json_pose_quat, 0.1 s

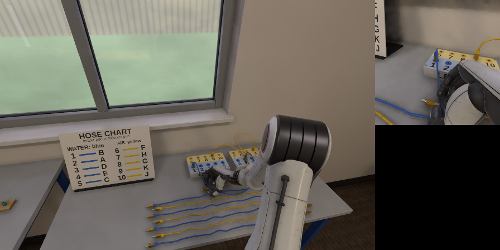R 560 -58 3, -2 53 -85, 100 4 0, 10, tips 24 44 155, 25 89 157, 9 61 105, -14 57 94, -30 56 85. Base. Camera 29 140 775, 82 -15 -56, -18 -98 0
{"arm": {"position": [0.560, -0.058, 0.003], "rotation": [0.201, -0.665, -0.693, -0.192], "gripper": 0.010, "thumb": [0.024, 0.044, 0.155], "index": [0.025, 0.089, 0.157], "middle": [0.009, 0.061, 0.105], "ring": [-0.014, 0.057, 0.094], "little": [-0.030, 0.056, 0.085]}, "base": [0.000, 0.000, 0.000]}

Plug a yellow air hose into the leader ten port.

{"arm": {"position": [0.558, -0.060, 0.002], "rotation": [0.201, -0.665, -0.693, -0.191], "gripper": 0.009, "index": [0.025, 0.087, 0.156]}}
